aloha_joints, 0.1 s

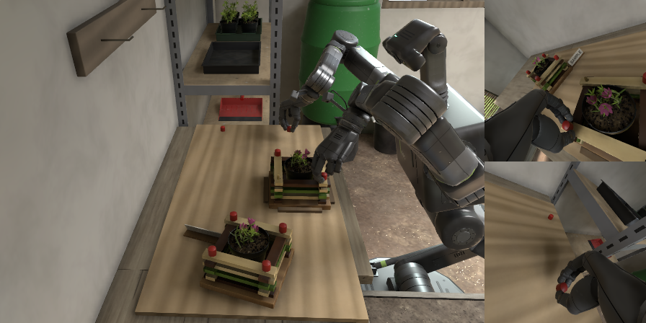R joints 140 57 -112 133 -104 100 -64, 449 -273 63, 0 1 -100, 70 -71 0, 10, tips 15 32 124, 23 57 125, 6 57 125, -10 40 58, -21 40 53. L joints 154 23 -105 132 103 -96 145, 386 101 114, 6 -4 -100, -71 -70 -2, 15, tips 15 -30 125, 24 -58 125, 6 -62 124, -10 -43 56, -22 -41 51. Torso joints 120. Base. Camera 564 980 709, 4 -85 -53, -100 -3 -2
[2.689, 0.403, -1.833, 2.302, 1.790, -1.668, 2.525, 0.16, 0.015, -0.030, 0.125, 0.024, -0.058, 0.125, 0.006, -0.062, 0.124, -0.010, -0.043, 0.056, -0.022, -0.041, 0.051, 2.452, 0.998, -1.948, 2.324, -1.815, 1.752, -1.118, 0.11, 0.015, 0.032, 0.124, 0.023, 0.057, 0.125, 0.006, 0.057, 0.125, -0.010, 0.040, 0.058, -0.021, 0.040, 0.053, 0.120, 0.000, 0.000, 0.000]

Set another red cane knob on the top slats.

[2.690, 0.404, -1.833, 2.299, 1.792, -1.667, 2.520, 0.39, 0.015, -0.020, 0.124, 0.024, -0.073, 0.125, 0.006, -0.072, 0.125, -0.010, -0.042, 0.061, -0.021, -0.039, 0.055, 2.468, 0.833, -1.885, 2.323, -1.683, 1.788, -0.972, 0.00, 0.016, 0.043, 0.121, 0.022, 0.052, 0.123, 0.006, 0.051, 0.122, -0.010, 0.041, 0.057, -0.021, 0.040, 0.052, 0.120, 0.000, 0.000, 0.000]
